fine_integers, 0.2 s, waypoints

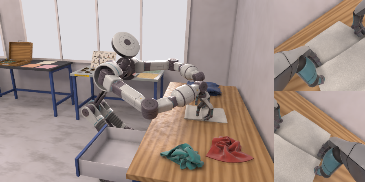R 832 -15 839, -34 -5 -94, 93 15 -34, 40, tips 21 27 154, 30 88 155, 6 88 155. L 781 225 838, -34 -6 -94, -93 -14 35, 40, tips 22 -28 153, 30 -88 155, 6 -88 155. Base. Camera 1023 -1729 1587, -38 87 -31, 92 40 0
83238,-1465,83866,-18662,-22026,3896,4022,2146,2738,15354,2995,8782,15479,576,8817,15474,78140,22494,83762,21646,-18525,-3187,4014,2160,-2772,15306,2979,-8819,15502,569,-8832,15458,0,0,0

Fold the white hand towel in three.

83588,-1372,83966,-18672,-22025,3890,4019,2141,2753,15355,2973,8804,15503,575,8831,15474,78425,22512,83861,21653,-18531,-3179,3997,2145,-2736,15282,2996,-8876,15462,565,-8821,15410,-5,-1,3
